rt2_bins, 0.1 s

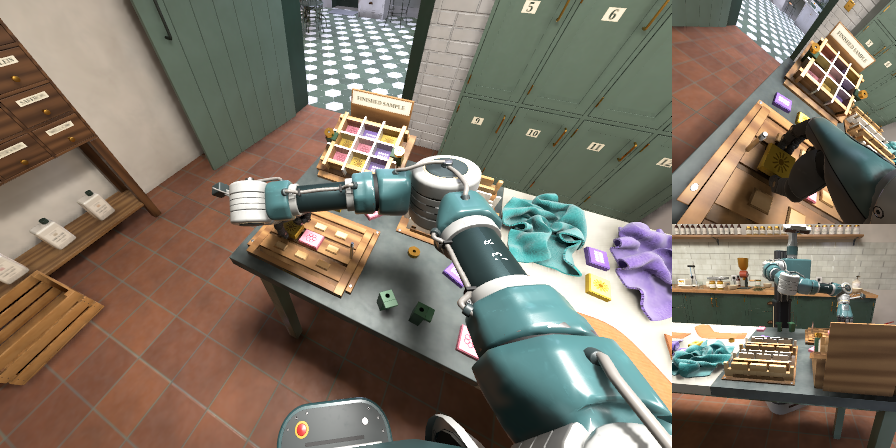R 543 65 44, 2 0 -100, 84 -54 1, 37, tips 15 19 124, 23 71 125, 6 71 125, -10 40 63, -20 35 58. Base. Camera 130 -9 554, 62 -6 -78, -10 -99 0

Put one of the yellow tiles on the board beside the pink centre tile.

0 128 128 126 128 128 128 195 128 128 128 128 128 128 128 128 128 128 128 128 128 128 128 128 128 128
